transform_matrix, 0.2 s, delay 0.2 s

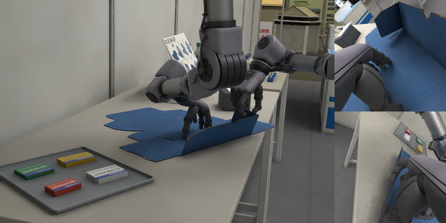R 217 -75 906, 0 0 -100, -19 98 0, 30, tips 15 15 110, 24 76 110, 5 44 74, -11 40 66, -27 38 59. L 323 38 836, 2 -2 -100, -24 97 -2, 93, tips 15 6 124, 26 -102 125, 5 -102 125, -16 -102 122, -39 -99 104. Base. Camera -809 824 1242, 83 -50 -24, -51 -86 3
right matrix: -0.982 -0.191 0.001 0.217 -0.191 0.982 -0.002 -0.075 0.000 -0.003 -1.000 0.906; gripper: 0.030; thumb: 0.015 0.015 0.110; index: 0.024 0.076 0.110; middle: 0.005 0.044 0.074; ring: -0.011 0.040 0.066; little: -0.027 0.038 0.059
left matrix: -0.969 -0.244 0.021 0.323 -0.245 0.969 -0.018 0.038 -0.015 -0.023 -1.000 0.836; gripper: 0.093; thumb: 0.015 0.006 0.124; index: 0.026 -0.102 0.125; middle: 0.005 -0.102 0.125; ring: -0.016 -0.102 0.122; little: -0.039 -0.099 0.104
base: 0.000 0.000 0.000

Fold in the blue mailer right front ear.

right matrix: -0.980 -0.200 0.001 0.235 -0.200 0.980 -0.002 -0.082 0.000 -0.003 -1.000 0.875; gripper: 0.028; thumb: 0.015 0.017 0.108; index: 0.023 0.076 0.110; little: -0.027 0.038 0.058
left matrix: -0.969 -0.246 0.022 0.322 -0.246 0.969 -0.025 0.037 -0.015 -0.029 -0.999 0.835; gripper: 0.091; thumb: 0.016 0.004 0.124; index: 0.026 -0.102 0.126
